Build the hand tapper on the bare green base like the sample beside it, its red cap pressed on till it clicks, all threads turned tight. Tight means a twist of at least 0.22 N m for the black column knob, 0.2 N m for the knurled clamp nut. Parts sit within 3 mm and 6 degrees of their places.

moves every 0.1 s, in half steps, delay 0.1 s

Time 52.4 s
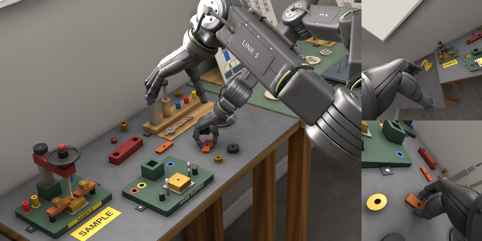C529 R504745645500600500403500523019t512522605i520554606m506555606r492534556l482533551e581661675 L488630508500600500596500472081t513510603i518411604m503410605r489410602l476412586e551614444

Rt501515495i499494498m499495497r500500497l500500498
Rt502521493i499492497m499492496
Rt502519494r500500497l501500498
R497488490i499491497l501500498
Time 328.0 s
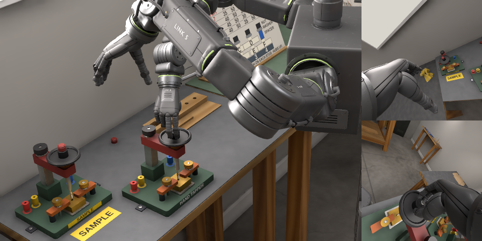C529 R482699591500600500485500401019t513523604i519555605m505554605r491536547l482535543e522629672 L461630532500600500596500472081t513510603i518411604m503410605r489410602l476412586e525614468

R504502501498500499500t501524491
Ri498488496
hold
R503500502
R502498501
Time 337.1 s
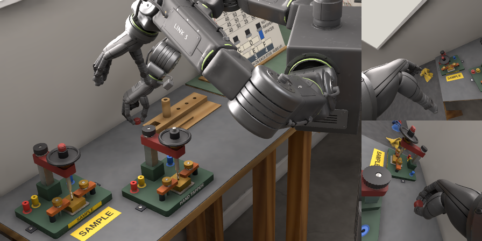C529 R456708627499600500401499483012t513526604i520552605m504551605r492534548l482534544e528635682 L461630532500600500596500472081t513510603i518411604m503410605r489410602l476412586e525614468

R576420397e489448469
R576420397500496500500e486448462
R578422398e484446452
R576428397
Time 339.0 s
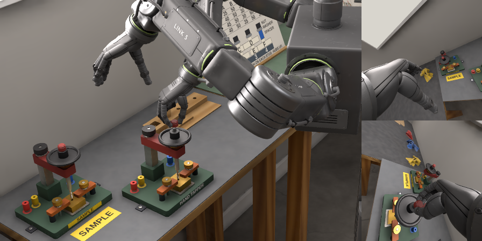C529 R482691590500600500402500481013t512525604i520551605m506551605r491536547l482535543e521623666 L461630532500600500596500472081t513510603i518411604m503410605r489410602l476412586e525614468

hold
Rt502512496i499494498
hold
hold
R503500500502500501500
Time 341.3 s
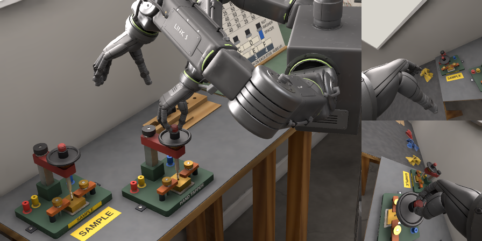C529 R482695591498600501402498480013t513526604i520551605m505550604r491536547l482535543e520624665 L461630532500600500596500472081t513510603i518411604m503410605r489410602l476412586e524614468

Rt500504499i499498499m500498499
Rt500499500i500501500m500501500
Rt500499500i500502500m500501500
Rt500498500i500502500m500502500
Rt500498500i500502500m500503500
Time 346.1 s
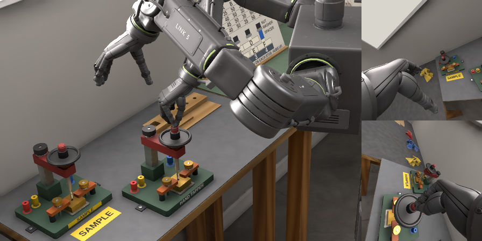C529 R482692590499600500402499480000t512532605i519539604m505539604r492535551l482534546e521624666 L461630532500600500596500472081t513510603i518411604m503410605r489410602l476412586e524614468

R503490502
R503488502t501504498i501507502m500503500r500500501l500500501
Rt500493500i501512501m501513501r500499502l500499502
Rt500486500i500516500m500519501r500499503l500499503
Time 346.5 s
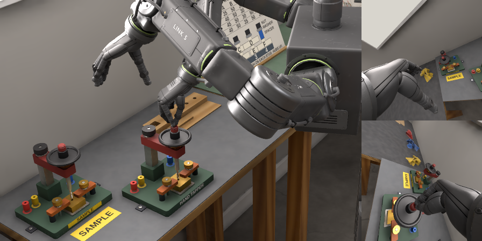C529 R482691591500600500402500481000t513534604i520543606m506541605r492534552l482534547e521622666 L460630532500600500596500472081t513510603i518411604m503410605r489410602l476412586e524614468

Rt500486501i500514500m500516500
Rt500491500i500510499r500500502
hold
R502500501
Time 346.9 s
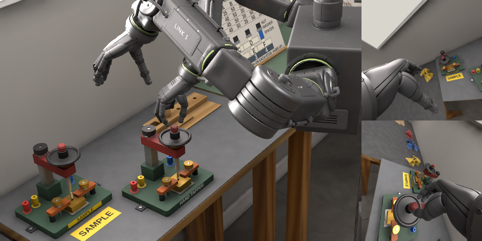C529 R482690591500600500402500481026t513520605i520558605m506559605r492534555l482533550e521621666 L461630532500600500596500472081t513510603i518411604m503410605r489410602l476412586e525614468

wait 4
R504508501
R504516501
R504524501
R504524501
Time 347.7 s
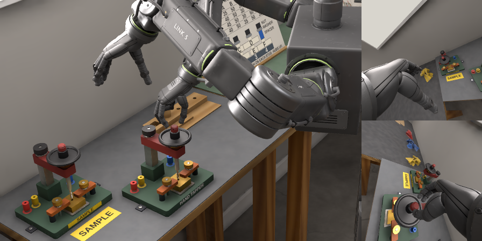C529 R482691591500600500402500481027t513519604i520559605m506559605r492534555l482533550e521622666 L461630532500600500596500472081t513510603i518411604m503410605r489410602l476412586e525614468

R504518501
hold
hold
Rt500503500i500498500m500498500
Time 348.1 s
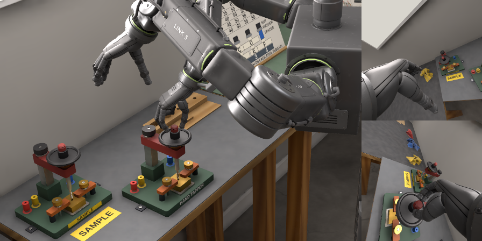C529 R482694590500600500402500480027t513519604i520559605m506559605r492534555l482533550e520624665 L461630532500600500596500472081t513510603i518411604m503410605r489410602l476412586e525614468

Rt500505500i500496500m500495500
hold
Rt500504500i500496500m500495500
Rt500504500i500496500m500495500
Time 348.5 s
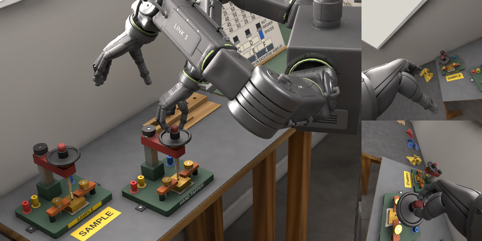C529 R482695590500600500402500480020t513523604i520556605m506555605r492534555l482533550e520624665 L461630532500600500596500472081t513510603i518411604m503410605r489410602l476412586e525614468

Ri500496500m500495500
Rt500499500i500496500m499500500
hold
Rt500508498i499498499m499496498
R503500502t501516495i499496498m500492497r500500498l500500498
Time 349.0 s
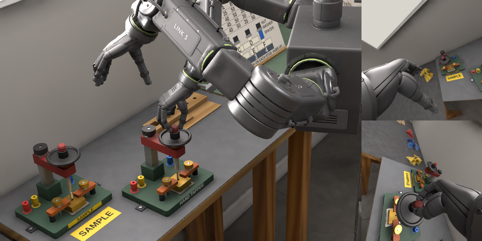C529 R482695590500600500402500481017t513523605i521552605m505553606r492534555l482533550e520624665 L461630532500600500596500472081t513510603i518411604m503410605r489410602l476412586e525614468

Rt501512497i499497499m500494498l501500498
R504498505t501512497i499495499m500494498r500500497
R506496509l501500498
R507496510t501512496i499494498m500493497r500500498
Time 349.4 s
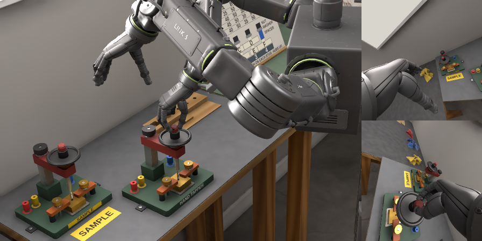C529 R482695591500600500402500480013t513526604i520552605m505552605r492534553l483533548e520624665 L461630532500600500596500472081t513510603i518411604m503410605r489410602l476412586e525614468

R507498510r500500498l500500498
R504498508t501512496r500500498l500500498
R501498506
R499500502r500500498l500500498
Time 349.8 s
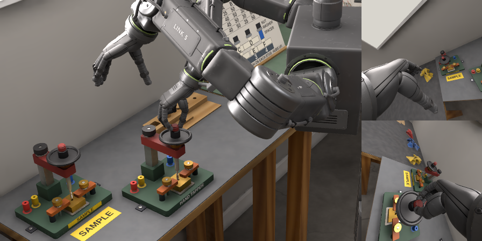C529 R483694592500600500402500480013t513526604i520552605m505552605r492533551l482533546e521624667 L461630532500600500596500472081t513510603i518411604m503410605r489410602l476412586e525614468

R496500499
hold
R498500499r500501499l500501499
hold
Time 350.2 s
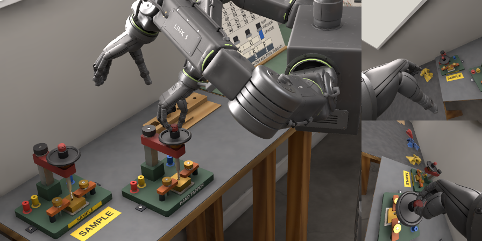C529 R482694592500600500402500480013t513526604i520552605m505551605r492533549l482533544e521625666 L461630532500600500596500472081t513510603i518411604m503410605r489410602l476412586e525614468

hold
hold
Rt500506498i499497499m500497499
R503500502t500499500i500499500m500499500
Ri500501500m500501500
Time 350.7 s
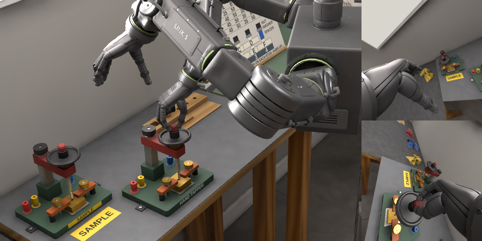C529 R482694591500600500402500481014t513526604i520552605m505552605r492534548l482534543e521625666 L461630532500600500596500472081t513510603i518411604m503410605r489410602l476412586e524614468

Rt500499500i500502500m500502500
Rt500499500i500503500m500503500
Rt500498500i500503500m500503500
Rt500495500i500505500m500506500r500500502l500499503
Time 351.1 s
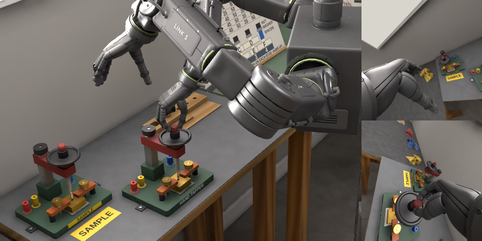C529 R482695592500600500402500481019t513523604i520555605m505554605r492534548l482534543e521625666 L461630532500600500596500472081t513510603i518411604m503410605r489410602l476412586e524614468

Rt499496500r500499505
Rl500501504
Rl500500503
R502482501t500495500i500504500m500505500r500500502l500499503
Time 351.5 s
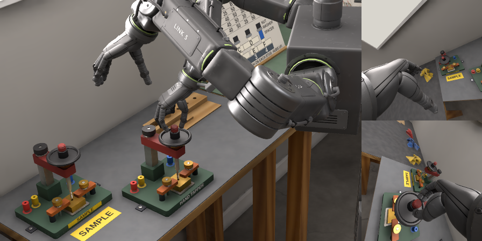C529 R482695592500600500402500481027t513519604i520559605m505559605r492533553l482534547e521625666 L461630532500600500596500472081t513510603i518411604m503410605r489410602l476412586e525614468

R502454501t500490500i500510500m500510500r500501502e512468501
R505426486t500496500i500504500m500504500r500500501l500500501e513452493
R513406460t500493500i500507500m500506500r499500501l500500501e509440469
R520414427t500490500i500510500m500509500e495448441
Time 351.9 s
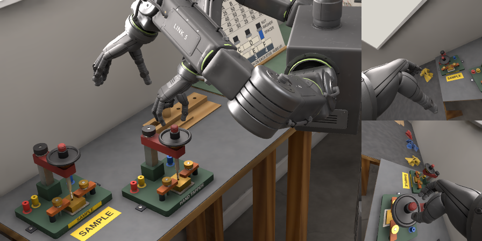C529 R482688591500600500402500481041t513513604i520566605m506566605r492534555l482533549e522621666 L461630532500600500596500472081t513510603i518411604m503410605r489410602l476412586e525614468

R524438400t500485500i500515500m500515500r500500501e482460415
R523466397t500483500i499516500m500517500
R520486412t500486499m500514500
R516494439i500507499
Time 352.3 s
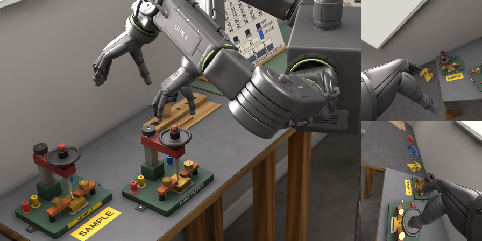C529 R485678576500600501402500481076t512496604i520585606m506584606r492533555l482533550e520614655 L461630532500600500596500472081t513510603i518411604m503410605r489410602l476412586e525614468

R512494464t500496499i500503499
R508494483
hold
R504496498
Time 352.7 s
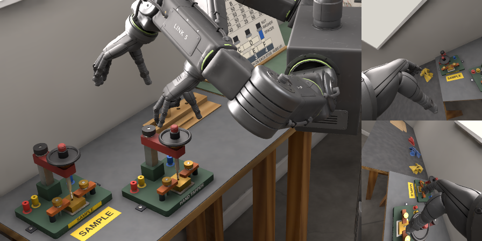C529 R486677570500600500402500481081t512490603i520588605m506589606r492533555l482533550e518613648 L461630532500600500596500472081t513510603i518411604m503410605r489410602l476412586e524614468

hold
hold
hold
hold
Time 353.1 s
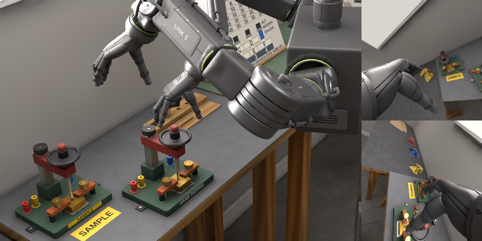C529 R486677569500600500402500481081t512489603i520588605m506589606r492533555l482533550e518613647 L461630532500600500596500472081t513510603i518411604m503410605r489410602l476412586e524614468

hold
hold
hold
hold
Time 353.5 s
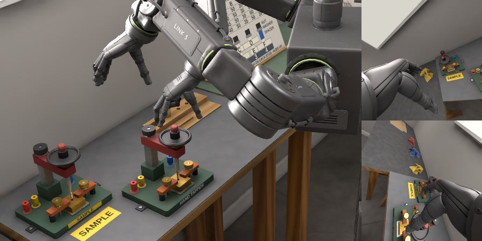C529 R486677569500600500402500481081t512489603i520588605m506589606r492533555l482533550e518613647 L461630532500600500596500472081t513510603i518411604m503410605r489410602l476412586e525614468

hold
hold
hold
hold
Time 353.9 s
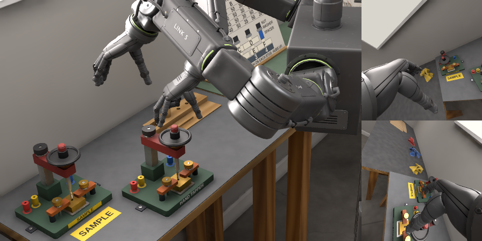C529 R486677569500600500402500481081t512489603i520588605m506589606r492533555l482533550e518613647 L461630532500600500596500472081t513510603i518411604m503410605r489410602l476412586e524614468

done
